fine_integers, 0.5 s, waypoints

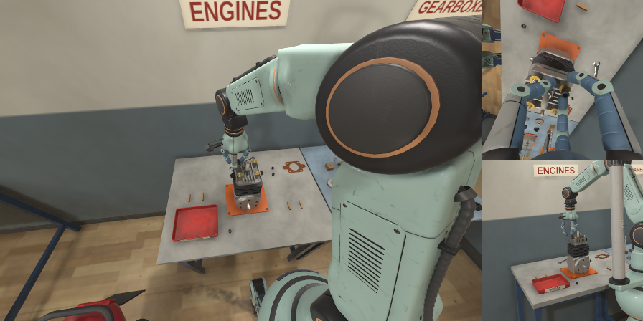R 440 164 269, 0 0 -100, 98 -20 0, 30, tips 0 -21 148, 24 3 148, -20 12 147. Base. Head -8 50. Camera 46 198 744, 64 -9 -76, -14 -99 0
43962,16413,26948,24282,19874,29,2981,0,-2054,14768,2444,273,14842,-2035,1194,14651,0,0,0,-1395,8713

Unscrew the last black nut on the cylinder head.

45185,13615,26948,24228,20118,129,2677,0,-1974,14726,2384,243,14842,-1389,1228,14556,11,2,3,-1393,8709
